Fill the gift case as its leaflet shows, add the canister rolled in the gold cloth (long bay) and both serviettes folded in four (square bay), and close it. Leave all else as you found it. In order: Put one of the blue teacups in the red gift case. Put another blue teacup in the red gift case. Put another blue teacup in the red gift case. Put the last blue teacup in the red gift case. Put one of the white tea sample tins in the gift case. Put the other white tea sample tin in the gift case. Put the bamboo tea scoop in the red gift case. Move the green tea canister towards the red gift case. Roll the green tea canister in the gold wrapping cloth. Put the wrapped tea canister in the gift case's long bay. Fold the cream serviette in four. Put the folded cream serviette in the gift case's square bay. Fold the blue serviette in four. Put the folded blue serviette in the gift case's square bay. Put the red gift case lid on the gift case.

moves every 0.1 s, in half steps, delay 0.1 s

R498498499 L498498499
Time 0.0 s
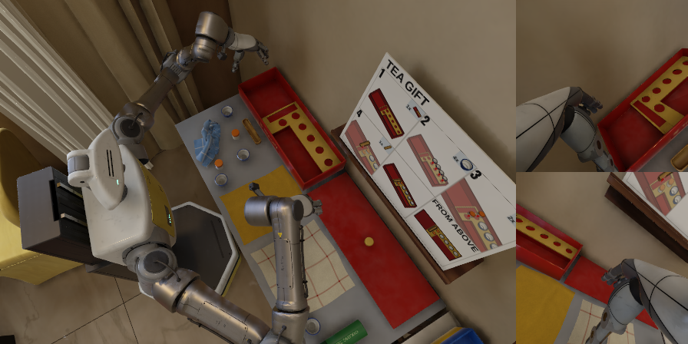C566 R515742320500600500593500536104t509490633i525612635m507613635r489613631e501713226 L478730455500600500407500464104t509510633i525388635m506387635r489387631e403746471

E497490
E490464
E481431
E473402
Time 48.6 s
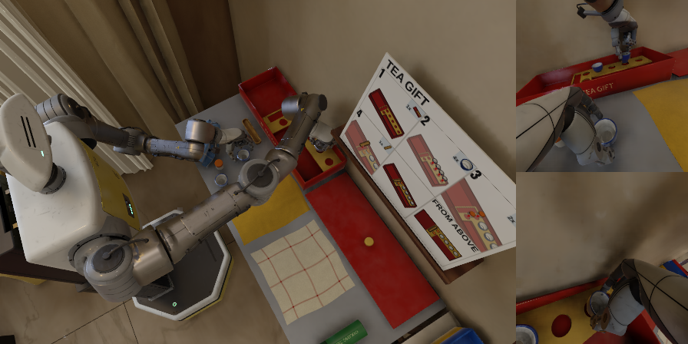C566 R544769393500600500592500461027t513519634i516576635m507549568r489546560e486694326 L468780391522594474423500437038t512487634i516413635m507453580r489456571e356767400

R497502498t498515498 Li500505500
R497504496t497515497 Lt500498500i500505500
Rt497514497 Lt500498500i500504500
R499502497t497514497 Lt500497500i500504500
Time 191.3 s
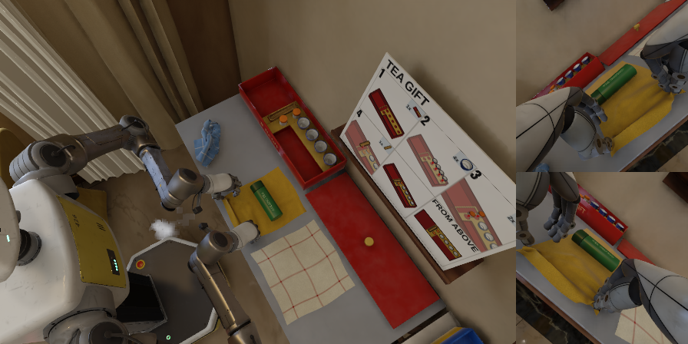C566 R473784310500600500581500558000t518546636i523558637m506555637r489552631e484732212 L455777347500600500408500460031t515471633i524425635m507422635r489420632e369745397

Rt503527490
Rt503527489 Lr500502500
Rt503527489 L497502498t501497500i500504500m500504500r500505500
Rt503526489 L494504499500502500500t501495500m500505500
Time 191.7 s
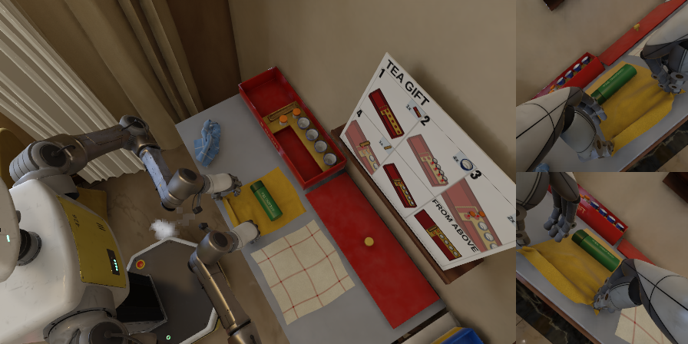C566 R473784310500600500581500558000t518546636i523558637m506555637r489552631e484732212 L455777347500600500408500460040t514477634i525421635m507421635r489421632e369745397

Rt503527489 L490506497i500504500
Rt503527489 L489508496i500501500m500501500
Rt503527490 L489512496t500502500i500499500
Rt503527490 L489514496t500501500i501500500m500501500
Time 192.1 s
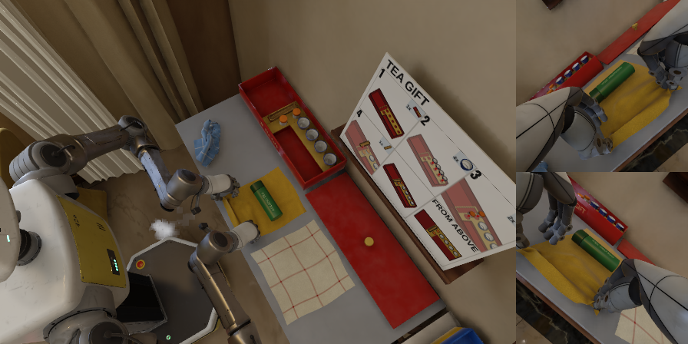C566 R473784310500600500581500558000t518546636i523557637m506555637r489552631e484732212 L454779346500600500408500461031t515473634i525425635m507426635r489425632e367745396

Rt503527489 L490514497t500493499i500504500m500502500
Rt503527489 L494514499t501486497i499508499m500504499
Rt503527489 L497514501t500501500i500499500m500499500
Rt503527489 L500510500t499505501i500498500m500499500r500501500
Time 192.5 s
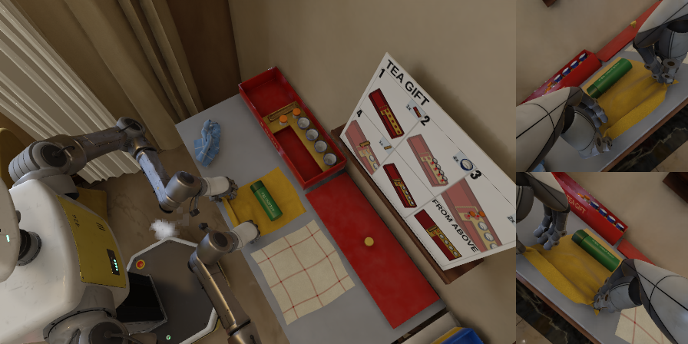C566 R473784310500600500581500558000t518546636i523558637m506555637r489552631e484732212 L452782346500600500408500461023t516467633i525429635m507428635r489425632e365747396

Rt503527489 L498504499
Rt503527489 Lm500499500
Rt503527489
Rt503527489
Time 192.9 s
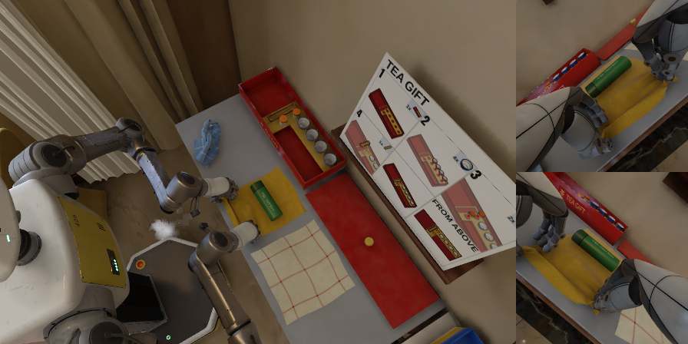C566 R473784310500600500581500558000t518546636i523558637m506555637r489552631e484732212 L452784346500600500408500461029t515472634i525427635m507426635r489426632e364747395

Rt503527489
Rt503527489 Lt500499500i500501500m500502500r500503500
Rt503527489 Lt501496500i500504500m500504500r500506500
Rt503527489 Lm500504500r500506500
Rt503527489 Lt501496500i500504500m500504500r500506500
Rt503527489 Lt500497500i500504500m500504500r500506500
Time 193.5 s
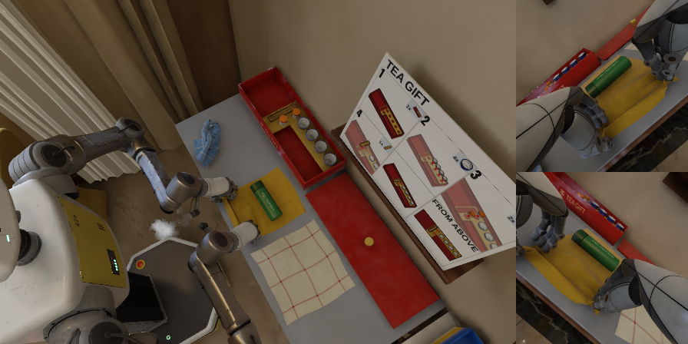C566 R473784310500600500581500558000t518546636i523558637m506555637r489552631e484732212 L452784346500600500408500461023t515469634i525430635m507429635r489431632e364747395

Rt503527489 Lt500497500i500504500m500504500r500506500
Rt503527489 Lt500497500i500504500m500505500r500506500
Rt503527489 Lt501497500i500504500m500505500r500506500
Rt503527489 Lt501497500i500504500m500505500r500506499
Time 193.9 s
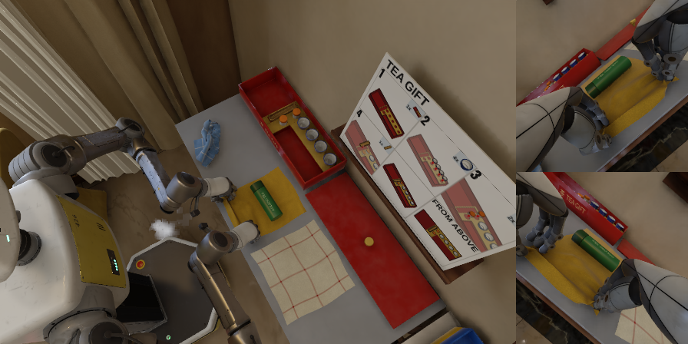C566 R473784310500600500581500558000t518546636i523558637m506555637r489552631e484732212 L452784346500600500408500461013t516465634i525435635m507435635r489440632e364747395

Rt503527489 Lt501497500i500504500m500505500
Rt503527489 Lt501497500i500504500m500505500r500505500
Rt503527489 Lt501497500i500504500m500505500r500505500
Rt503527489 L498500499t501497500i500504500m500505500
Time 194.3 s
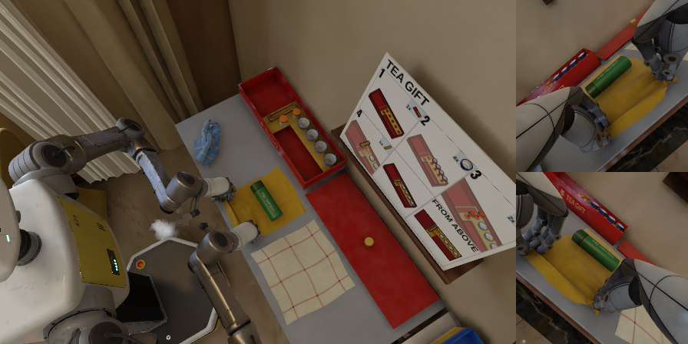C566 R473784310500600500581500558000t518546636i523558637m506555637r489552631e484732212 L452784346500600500408500461005t517462634i525439635m507441635r489445631e364747395

Rt503527489 Lt501497500i500505500m500505500
Rt503527489 L498500499t500497501i500505500m500505500
Rt503527489 Lt501497501i500505500
Rt503527489 L498500499t501495500i500505499
